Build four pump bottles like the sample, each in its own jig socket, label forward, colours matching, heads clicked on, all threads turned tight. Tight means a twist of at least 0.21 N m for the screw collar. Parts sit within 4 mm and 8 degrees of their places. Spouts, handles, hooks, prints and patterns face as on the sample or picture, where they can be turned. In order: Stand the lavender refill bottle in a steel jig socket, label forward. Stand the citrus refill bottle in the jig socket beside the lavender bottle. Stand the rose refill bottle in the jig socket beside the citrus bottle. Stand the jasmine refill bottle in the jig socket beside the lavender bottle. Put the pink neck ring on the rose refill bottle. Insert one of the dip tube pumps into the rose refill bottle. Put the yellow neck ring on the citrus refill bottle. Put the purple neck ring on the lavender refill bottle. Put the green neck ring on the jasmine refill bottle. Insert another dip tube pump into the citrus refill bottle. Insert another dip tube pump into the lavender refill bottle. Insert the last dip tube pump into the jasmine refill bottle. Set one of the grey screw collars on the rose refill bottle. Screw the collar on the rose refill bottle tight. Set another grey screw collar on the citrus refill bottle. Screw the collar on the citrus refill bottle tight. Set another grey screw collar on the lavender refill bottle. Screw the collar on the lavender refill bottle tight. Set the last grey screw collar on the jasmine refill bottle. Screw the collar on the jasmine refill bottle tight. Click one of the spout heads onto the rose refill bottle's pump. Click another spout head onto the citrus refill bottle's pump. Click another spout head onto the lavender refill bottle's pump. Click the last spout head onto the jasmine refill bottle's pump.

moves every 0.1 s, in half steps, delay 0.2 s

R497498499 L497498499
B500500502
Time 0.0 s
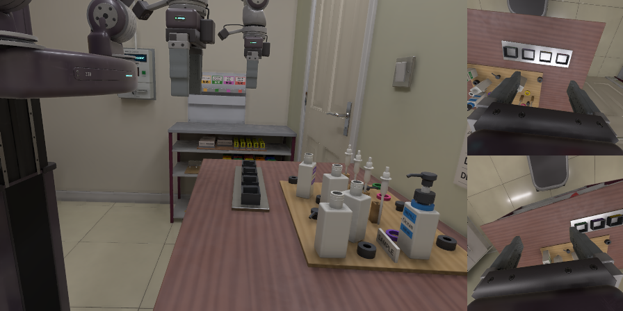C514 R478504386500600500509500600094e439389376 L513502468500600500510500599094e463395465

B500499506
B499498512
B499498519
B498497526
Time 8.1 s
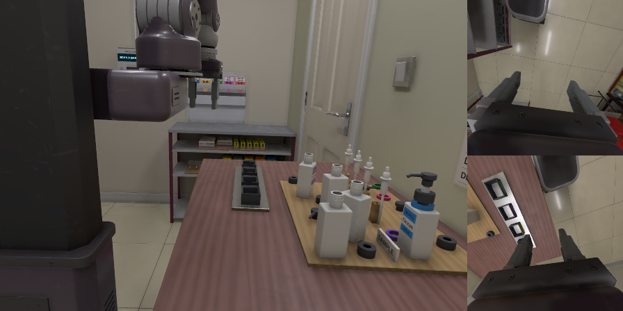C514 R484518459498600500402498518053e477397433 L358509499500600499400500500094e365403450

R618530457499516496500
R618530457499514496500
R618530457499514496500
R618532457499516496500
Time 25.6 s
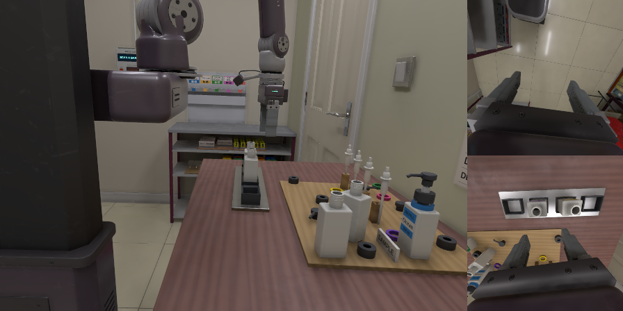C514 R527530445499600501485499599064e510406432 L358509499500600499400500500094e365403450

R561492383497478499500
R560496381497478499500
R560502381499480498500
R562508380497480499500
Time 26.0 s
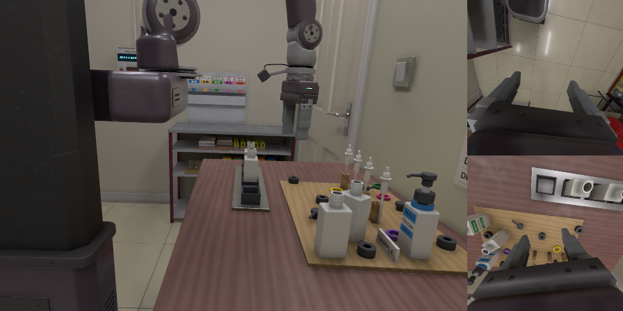C514 R540529421499600501470499595064e517406415 L358509499500600499400500500094e365403450

R562512382497480499500
R558520388497480499500
R553528397497482499500
R542532416497484497500
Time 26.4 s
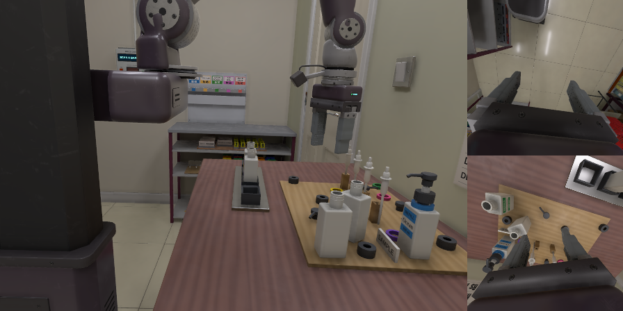C514 R554532397499600501456498590064e524411399 L358509499500600499400500500094e365403450

R525534445497488497500
R512526471
R504512490499498498500
hold
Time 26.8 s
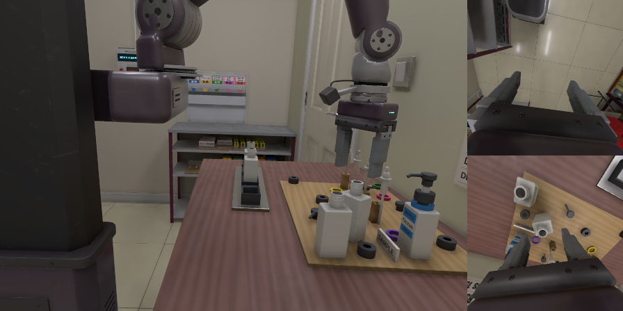C514 R561538385499600500448499586064e529419391 L358509499500600500400500500094e365403450

R497498499
hold
R497510499
R497528499500498500500
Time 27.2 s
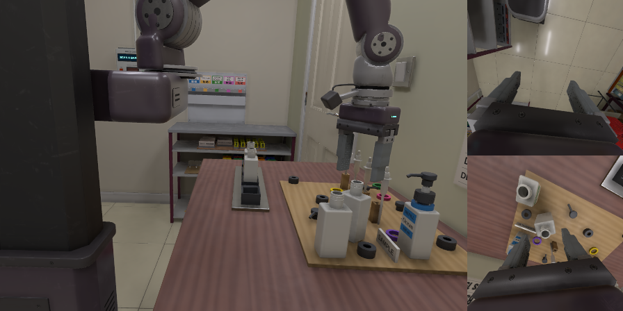C514 R561539385500600500448500585064e529419390 L358509499500600499400500500094e365403450

R498544501
R498552501
R499550498
R497540499
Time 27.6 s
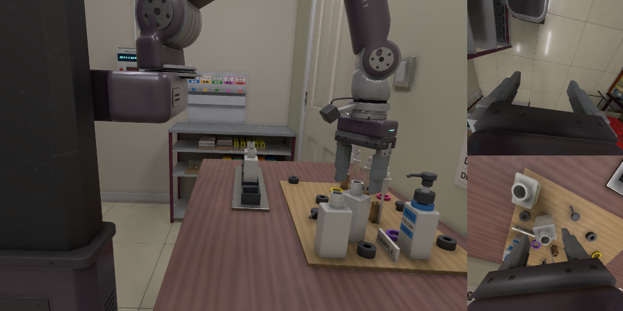C514 R561549385500600500447499585064e533426390 L358509499500600499400500500094e365403450

R497528499
R497514499
R497504499
hold
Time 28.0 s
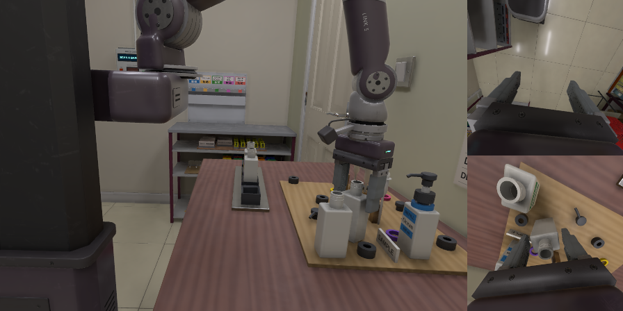C514 R561554385500600500447500585064e536432389 L358509499500600499400500500094e365403450

R498498501
R498498501500500500478
hold
hold
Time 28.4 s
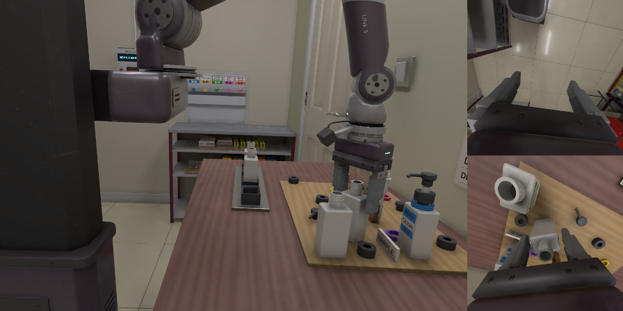C514 R561555385500600500447500585062e536432389 L358509499500600499400500500094e365403450

hold
hold
R497498499500500500493
R497498499500500500504
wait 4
R499478503500496500500
R496458510500488500500
R489444537500470500500
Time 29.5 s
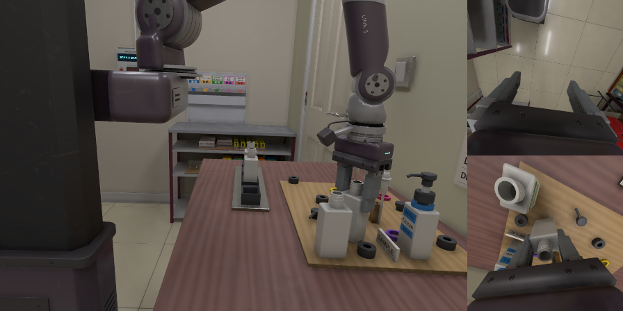C514 R561554385500600500447500585048e536430389 L358509499500600499400500500094e365403450

R483438565500452500500
R476436590500440500500
R471440604501436502500
R469446610501434502500
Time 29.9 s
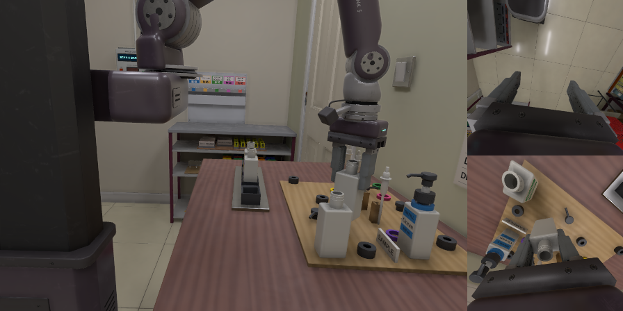C514 R558542395500600500426501568048e530419399 L358509499500600500400500500094e365403450

R467450610503432501500
R463454612503432501500
R461458611503434501500
R458462610503434501500
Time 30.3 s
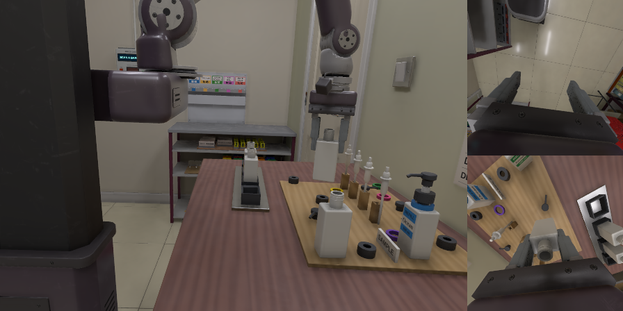C514 R552531418500600499403500524048e520409415 L358509499500600499400500500094e365403450

R454466611503432501500
R451470613503432501500
R446476612503432501500
R442482612501432502500
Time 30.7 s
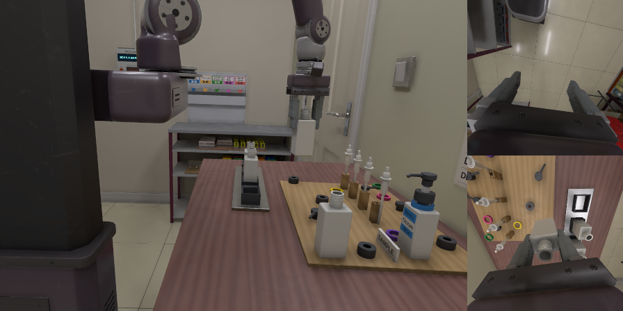C514 R542523442500600499403500475048e510405428 L358509499500600499400500500094e365403450

R441490610503434501500
R438500607503434501500
R435512606503432501500
R438532598503432501500
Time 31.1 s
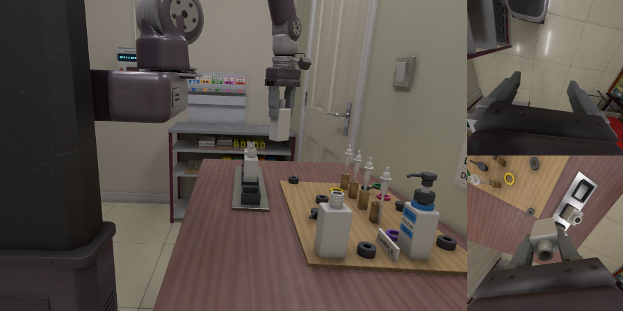C514 R530521466500600499427500431048e502405440 L358509499500600499400500500094e365403450

R443554588503434501500
R456572567503438501500
R470580544503444501500
R486570523503458501500
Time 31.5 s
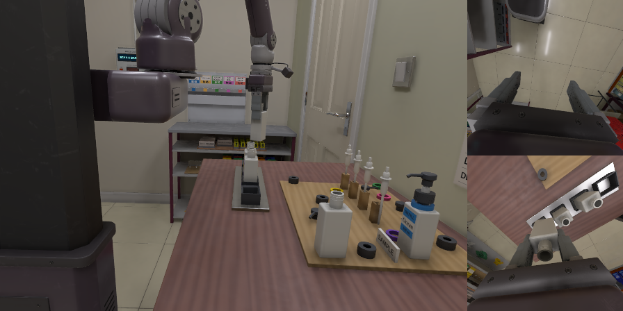C514 R517531487500600499474499403048e498415455 L358509499500600499400500500094e365403450

R492552507503472501500
R496526500502486499500
hold
hold
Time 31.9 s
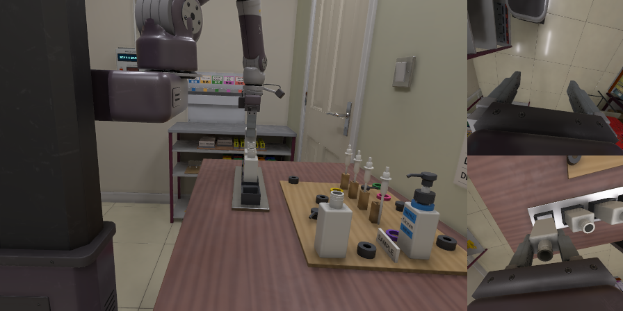C514 R515543490499600500496500400048e499423462 L358509499500600499400500500094e365403449

hold
R502508499
R502518499500502500500
R499522498
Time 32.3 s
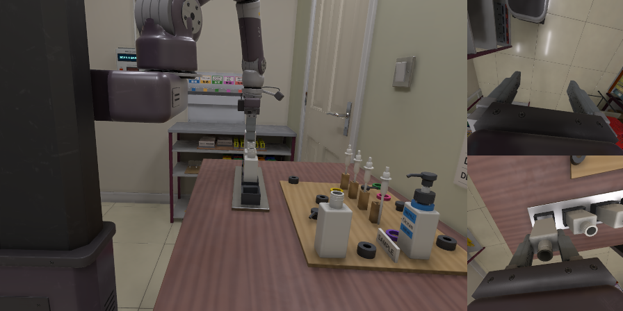C514 R514544490500600500497500400048e500424462 L358509499500600499400500500094e365403449

R499522498
R499524498
R499528498
R499526496
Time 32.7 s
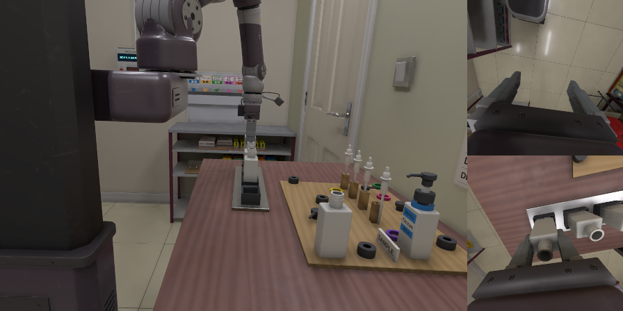C514 R515549490500600500496500400048e501428464 L358509499500600499400500500094e365403449

R499520498
R499512498
R499506498
hold
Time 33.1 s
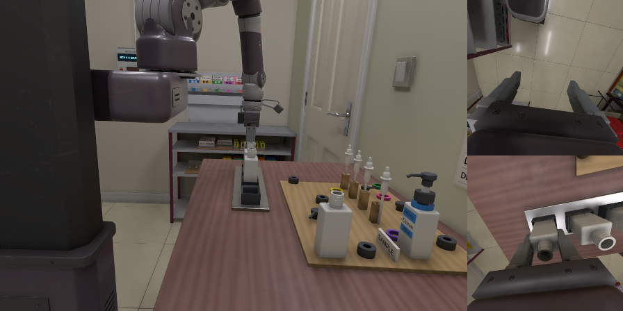C514 R515554490500600500496500400048e502432466 L358509499500600499400500500094e365403449

hold
R499498498500500500516
hold
hold
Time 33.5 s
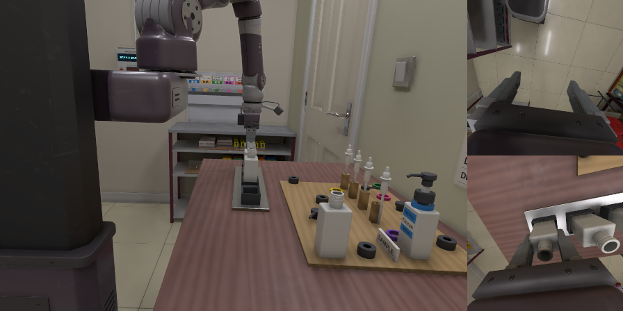C514 R515554490500600500496500400049e502432466 L358509499500600499400500500094e365403449

hold
R497486497
R497464497
R500442496500504500500
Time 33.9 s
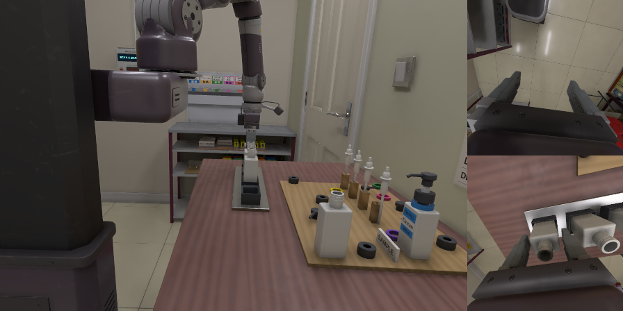C514 R515554490500600500496500400064e502432466 L358509499500600499400500500094e365403449

R503424490500512500500
R506418467500520500500
R513420436500530500500
R521434407498538501500
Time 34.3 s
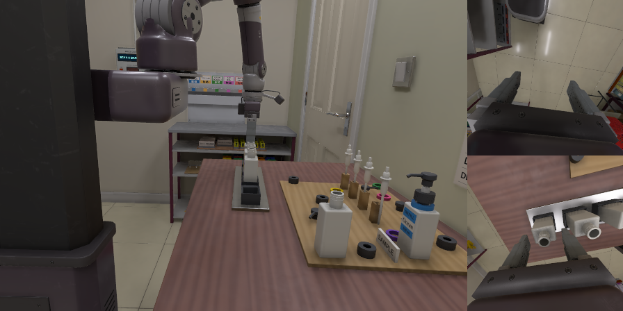C514 R515541489500600501490501400064e499419458 L358509499500600499400500500094e365403449

R526454388498540501500
R530468376498542501500
R530480371498542501500e528466430 Le501504502
R529490370498542501500
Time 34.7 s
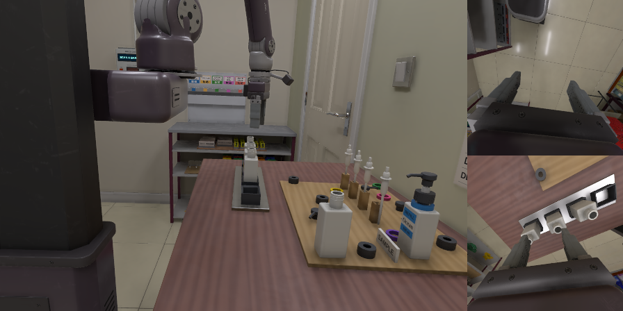C514 R521528465500600501460501408064e502407442 L358509499500600499400500500094e365403450

R529498370498542501500
R529502370497542499500
R529504370497542499500
R529508368497542499500
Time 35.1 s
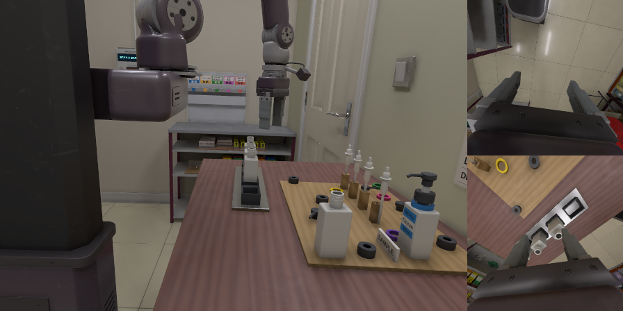C514 R527527442499600501437501423064e509403426 L358509499500600499400500500094e365403450

R529510370497542499500
R529514370498542501500
R531516369498542501500
R531518369496542500500
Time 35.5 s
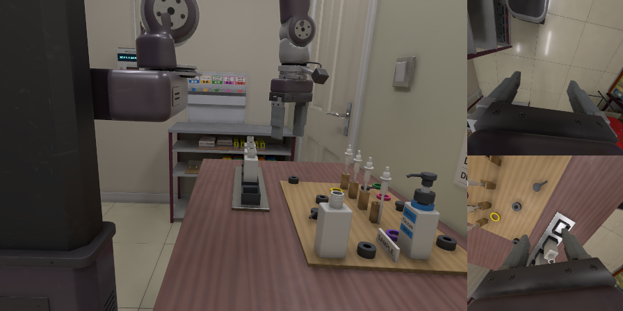C514 R535529411499600502414500449064e515405408 L358509499500600499400500500094e365403450

R527522370496542500500
R527524375497542499500
R526524384497538499500
R521524403496532500500
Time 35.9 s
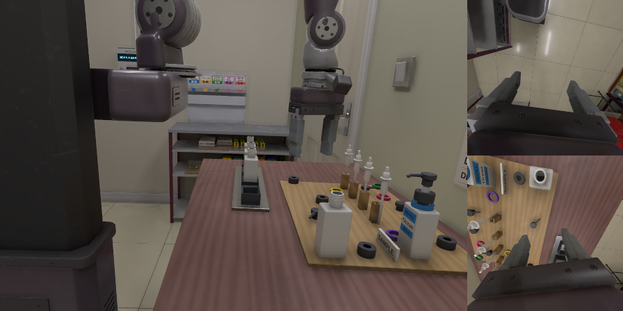C514 R541533388499600501403500474064e520410389 L358509499500600499400500500094e365403450

R513522430497524499500
R507514458497514499500
hold
hold
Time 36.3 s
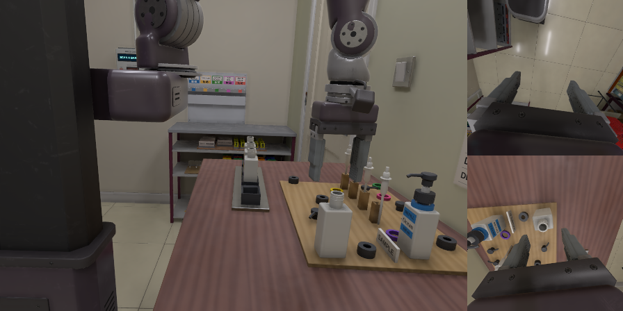C514 R545538370500600501400500495064e522416379 L358509499500600500400500500094e365403450

R498500501
hold
R497510499
R497528499500502500500
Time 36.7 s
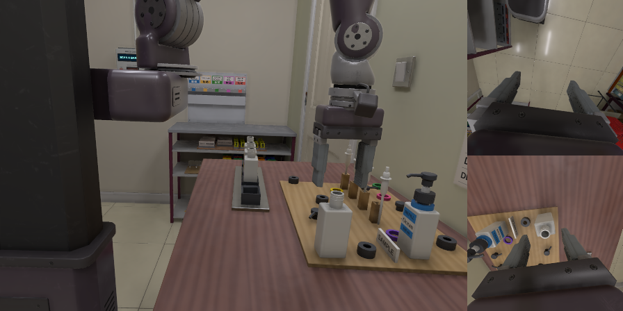C514 R546539369500600500400500496064e522416379 L358509499500600499400500500094e365403450

R500544500
R500552500
R498550501
R498542501
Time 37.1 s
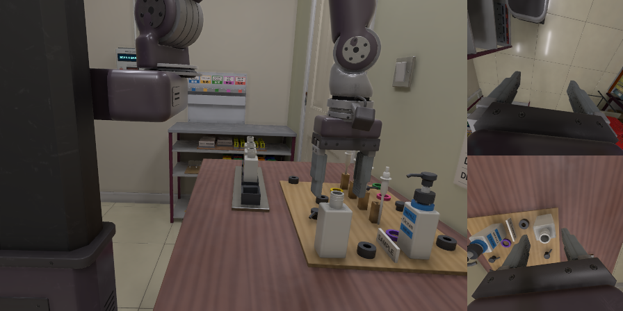C514 R546547369499600500400499497064e527423377 L358509499500600499400500500094e365403450

R498528501
R497514499
R497504499
hold
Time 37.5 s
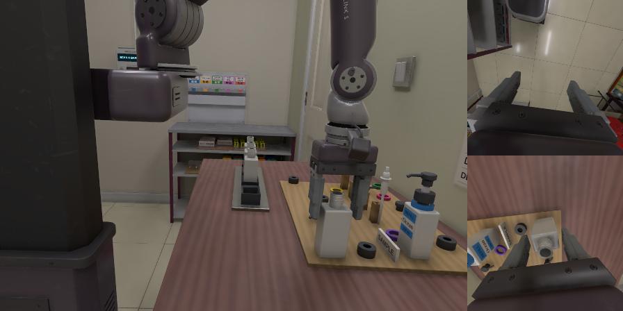C514 R546554369500600500400500497064e530429376 L358509499500600500400500500094e365403450

hold
R498498501500500500478
hold
hold
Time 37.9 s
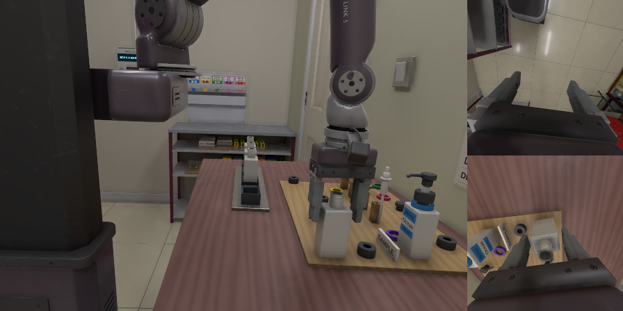C514 R546555369500600500400500497059e530429376 L358509499500600500400500500094e365403450

hold
hold
R497498499500500500493
R497498499500500500504
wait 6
R499498503
hold
hold
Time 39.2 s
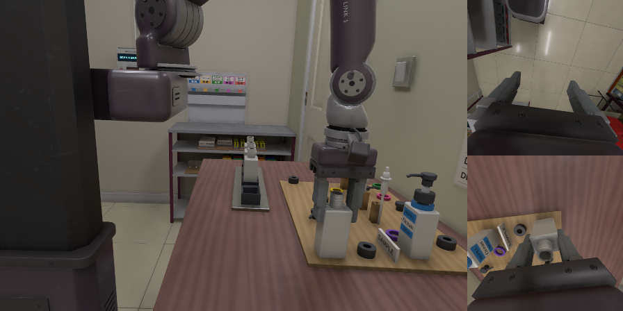C514 R546554369500600500400500497048e530429376 L358509499500600500400500500094e365403450

hold
R496480501500496500500
R492460507500486500500
R479452532500468500500
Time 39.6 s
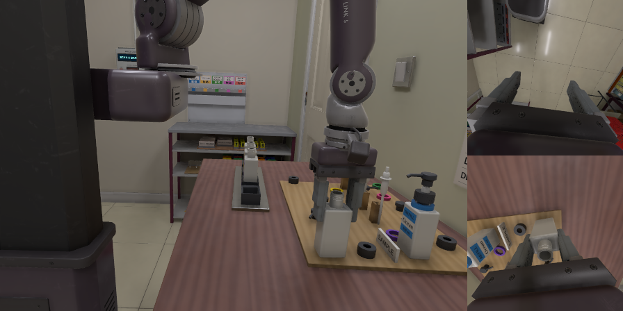C514 R546553370500600500400500496048e529428376 L358509499500600500400500500094e365403450

R463454562500448500500
R449462587500434500500
R440472604503426501500
R438480607503422501500
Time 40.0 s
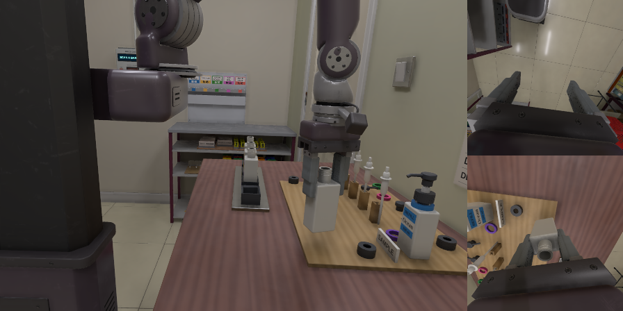C514 R539544381500600499408500462048e525418385 L358509499500600500400500500094e365403449

R436486608503422501500
R434494609500422500500
R431500608500422500500e481498603
R435504602503426501500e473504599 Le498500501
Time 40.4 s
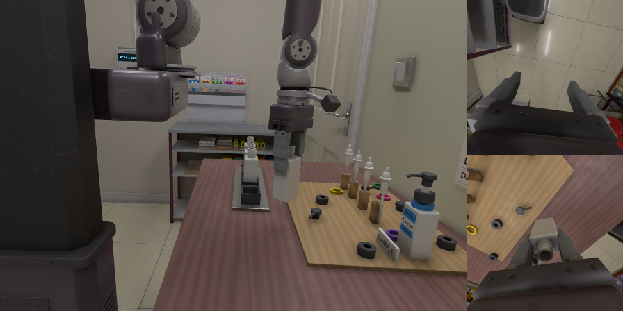C514 R525540404500600499444500417048e522413404 L358509499500600500400500500094e365403449

R446504591503434501500e469506590
R459508568503450501500e474510569 Le499496503
R472512544503466501500
R487506520503482501500
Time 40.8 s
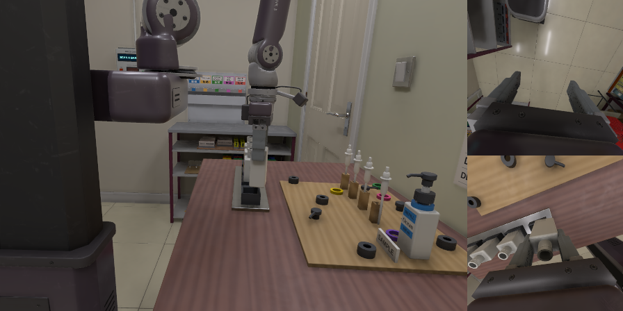C514 R513542425500600499491499400048e516414424 L358509499500600499400500500094e365403449

R495502504
hold
hold
hold
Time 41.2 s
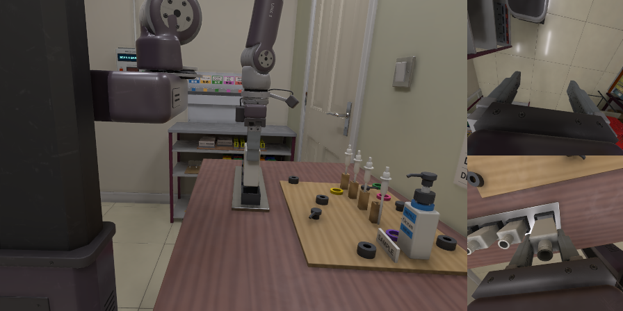C514 R512543426500600500496500400048e515415427 L358509499500600499400500500094e365403450

hold
R499508498
R499518498
R499522498
R499522498
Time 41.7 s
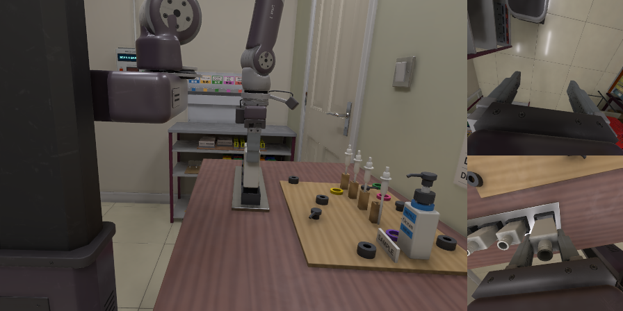C514 R512545426499600500496500400048e516418427 L358509499500600499400500500094e365403450

R499526498
R499528498
R499528498
R499520498
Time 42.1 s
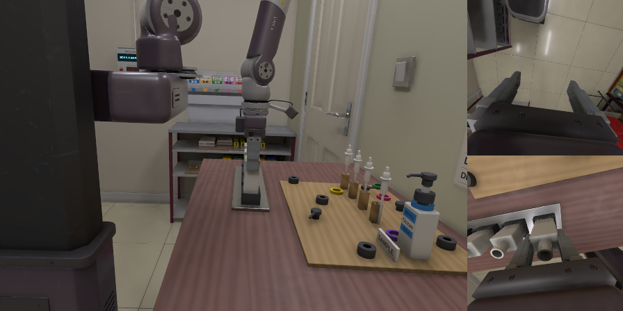C514 R512551426499600500496500400048e520424429 L358509499500600499400500500094e365403450

R499512498
R497506499
hold
hold
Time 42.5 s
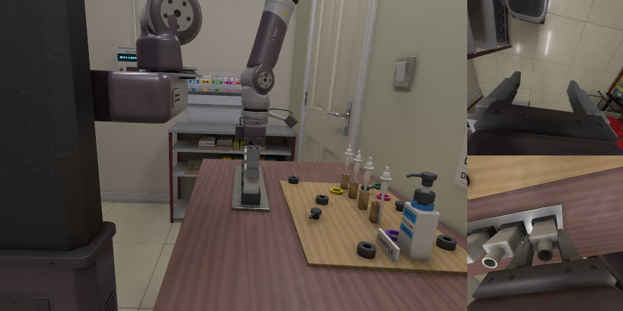C514 R512554426500600500496500400048e522428430 L358509499500600499400500500094e365403450

R499500498500500500516
hold
hold
hold
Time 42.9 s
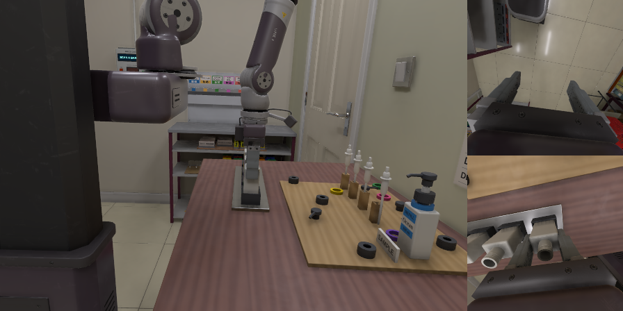C514 R512554426500600500496500400064e522428430 L358509499500600499400500500094e365403450

hold
Re489498494 Le500498500
Re478496489 Le500496500
Re476496488 Le501498502
R497494499e475494486 Le500498500
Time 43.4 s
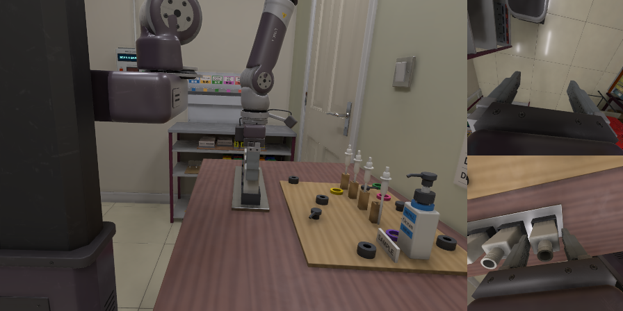C514 R512554426500600500496500400064e520428429 L358509499500600499400500500094e365403450

R497478499e472478485
R499458498
R506446498500502500500
R514440498500504500500e462444474
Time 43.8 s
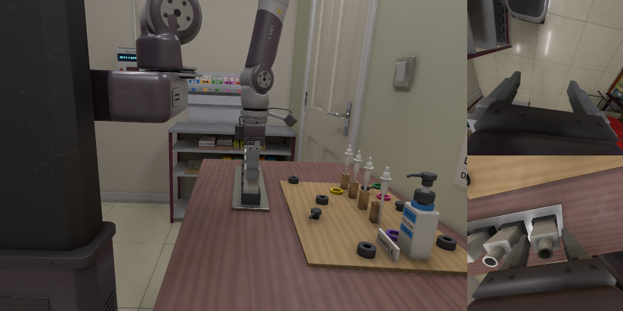C514 R512550426500600500496500400064e514423426 L358509499500600499400500500094e365403450

R543442495500510500500e468452468
R575448489497516499500e485462467
R601454487497520497500e507476475
R617460490496520495484 Le502500499
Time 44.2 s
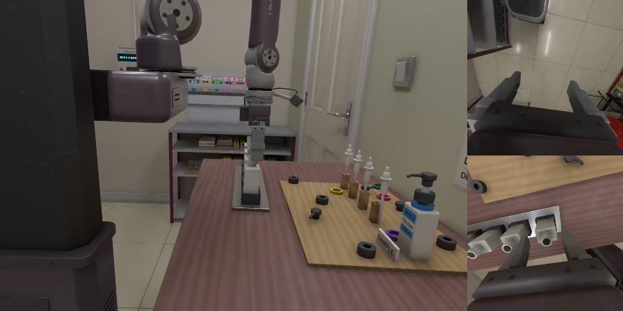C514 R521538426501600500489500401064e508412420 L358509499500600499400500500094e365403450

R627468494496520495500
R628476498496522495500
R626482503495522493500
R628490507497522493500
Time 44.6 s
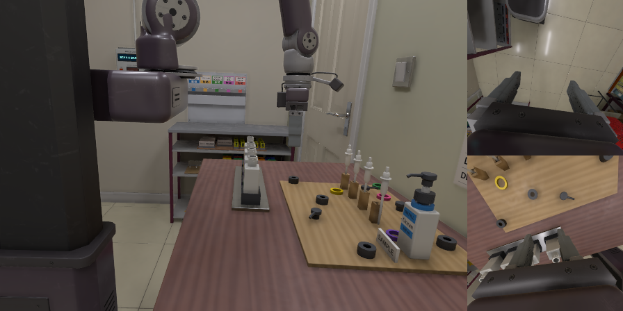C514 R548531425503600497474498404048e514412417 L358509499500600499400500500094e365403450

R628500513497522493500
R627510520497522493500
R623522526497522493500
R617534528498522490500
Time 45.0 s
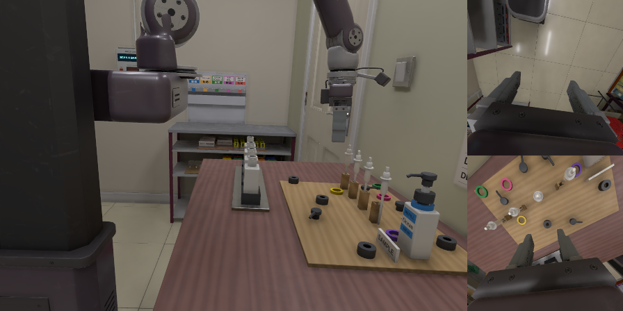C514 R575531428506600493458496409048e526423419 L358509499500600499400500500094e365403450

R609554529498522490500
R596574528498520490500
R574590522501520491500
R551596514501518491500
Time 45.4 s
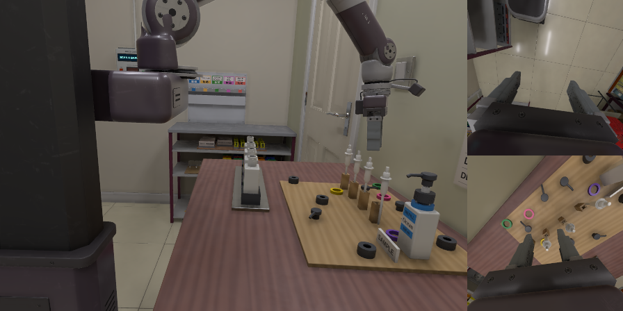C514 R596540434509599491446497416048e539445424 L358509499500600499400500500094e365403450

R527584508499516492500
R510564504500512494500
R503534501
R499514498
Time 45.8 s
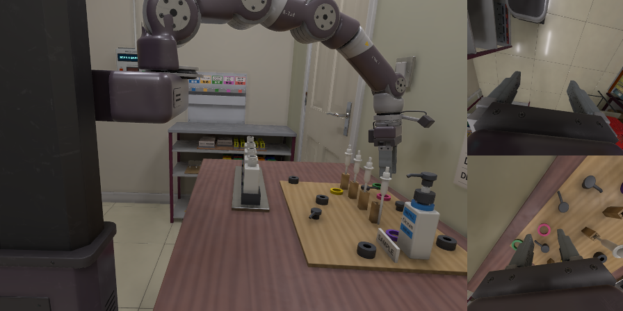C514 R606559437511599488435498424048e543467426 L358509499500600499400500500094e365403450

R499500498501500497500
hold
R497500499
R497508499
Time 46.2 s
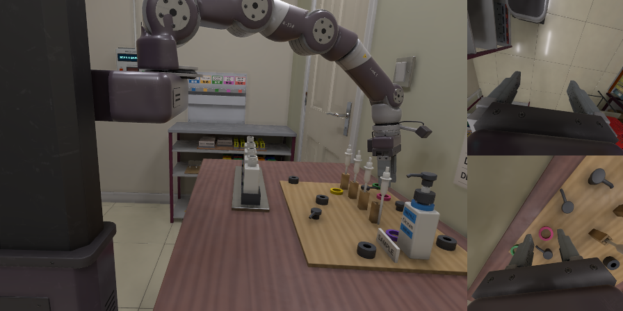C514 R606562437512599489434500425048e543468426 L358509499500600499400500500094e365403450

R497518499
R499528498
R499532498
R497528499
